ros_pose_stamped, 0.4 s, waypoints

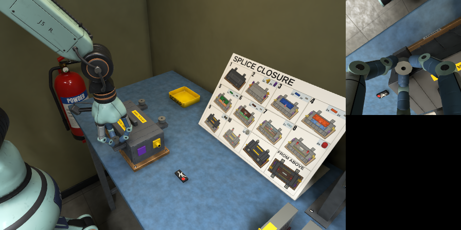R 268 -75 111, 0 0 -100, 88 47 0, 19, tips 0 -17 146, 16 9 147, -15 9 147. Base. Camera 121 -600 581, 46 66 -60, 81 -59 -2
pose: {position: {x: 0.2676, y: -0.0753, z: 0.1105}, orientation: {x: -0.516, y: -0.856, z: -0.002, w: 0.001}}
gripper: {position: 0.0190}
thumb: {thumb_x: 0.0000, thumb_y: -0.0173, thumb_z: 0.1464}
index: {index_x: 0.0156, index_y: 0.0086, index_z: 0.1465}
middle: {middle_x: -0.0149, middle_y: 0.0092, middle_z: 0.1465}
base: {forward: 0.0000, left: 0.0000, turn_left: 0.000}

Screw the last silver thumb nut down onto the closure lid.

pose: {position: {x: 0.2674, y: -0.0754, z: 0.1105}, orientation: {x: -0.837, y: -0.547, z: -0.001, w: 0.003}}
gripper: {position: 0.0042}
thumb: {thumb_x: 0.0000, thumb_y: -0.0040, thumb_z: 0.1400}
index: {index_x: -0.0033, index_y: -0.0012, index_z: 0.1361}
middle: {middle_x: 0.0031, middle_y: -0.0022, middle_z: 0.1362}
base: {forward: -0.0001, left: 0.0000, turn_left: 0.000}
